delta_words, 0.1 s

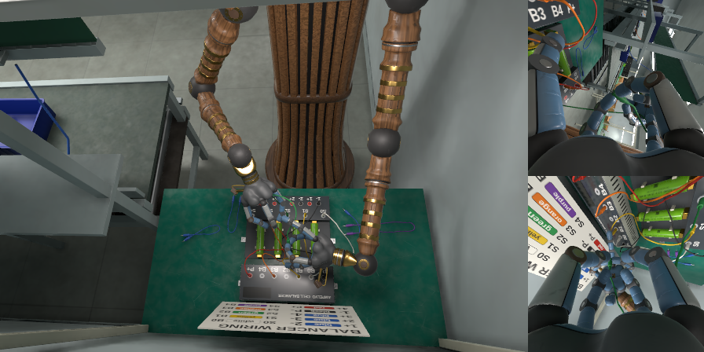R -90 1174 321, 33 70 -63, 90 -4 43, 34, tips 0 -27 179, 27 0 178, 0 27 179, -27 0 179. L -38 1211 243, -93 21 30, -37 -53 -76, 4, tips 0 11 162, 116 0 177, 1 -12 162, -116 0 177. Base. Camera 1466, -9 92 39, 99 10 0

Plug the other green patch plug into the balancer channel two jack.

R right 13 up 16 near 19 tipnear 4 ccw 5 close 1t500500500i501500500m500500499r500500499 L right 0 close 4t500488490i501500499m497518486r499500499 B500500500
